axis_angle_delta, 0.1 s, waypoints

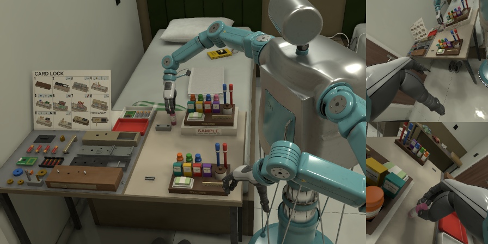R 370 -555 889, -2 2 -100, 56 83 1, 21, tips 15 27 125, 24 63 126, 7 64 126. L 395 305 1101, 1 0 -100, -47 88 -1, 96, tips 15 12 123, 21 -106 124, 4 -106 125. Base. Camera 728 971 1854, -21 -80 -55, -95 31 -9

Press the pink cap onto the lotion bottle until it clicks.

right position: 0.1 -0.1 0.9; rotation: -0.07 -1.00 0.02 0.9; gripper: 1.0; thumb: 0.0 0.7 -0.1; index: -0.1 -0.7 -0.1; middle: 0.0 -0.6 -0.1
left position: 0.0 0.0 0.0; rotation: 0.15 0.49 0.86 0.5
base: 0.0 0.0 0.0
